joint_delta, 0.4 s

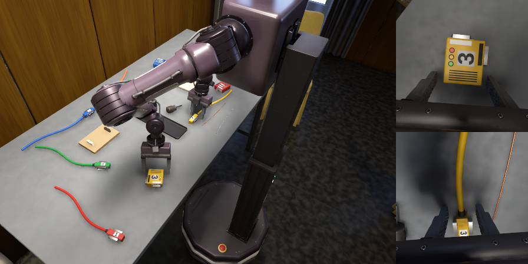R joints 23 38 -69 103 -58 -44 35, 287 -73 14, 0 18 -98, -100 -2 0, 46. L joints 59 53 -115 105 -67 -32 88, 242 312 17, -17 28 -94, 85 53 0, 84. Torso joints 931. Base. Camera -207 816 930, 33 -61 -71, -85 -53 6

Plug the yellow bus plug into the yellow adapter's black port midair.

R501499501499497501502460 L501499501500498502501460 B500500500
